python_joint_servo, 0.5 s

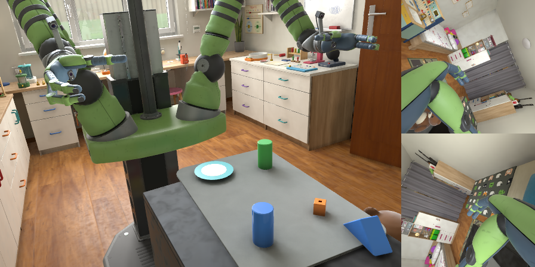R joints 0 -8 -2 146 -3 -36 82, 559 -229 267, 76 65 -5, 62 -74 -27, 118, tips 15 -28 141, 23 110 144, 6 110 144. L joints 36 -1 -7 134 115 61 -59, 536 414 258, 67 -73 9, -74 -66 14, 118, tips 15 27 141, 23 -110 144, 6 -110 144. Torso joints 443. Camera 1176 -299 364, -86 36 -36, 42 91 -8
right.servo_j([-0.006, -0.147, -0.034, 2.555, -0.049, -0.622, 1.429])
right.gripper.move(0.118)
right.move_thumb(0.015, -0.028, 0.141)
right.move_index(0.023, 0.110, 0.144)
right.move_middle(0.006, 0.110, 0.144)
left.servo_j([0.628, -0.011, -0.117, 2.342, 2.001, 1.059, -1.028])
left.gripper.move(0.118)
left.move_thumb(0.015, 0.027, 0.141)
left.move_index(0.023, -0.110, 0.144)
left.move_middle(0.006, -0.110, 0.144)
torso.move(0.443)

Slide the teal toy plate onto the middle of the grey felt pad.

right.servo_j([-0.012, 0.008, -0.001, 2.560, -0.098, -0.632, 1.146])
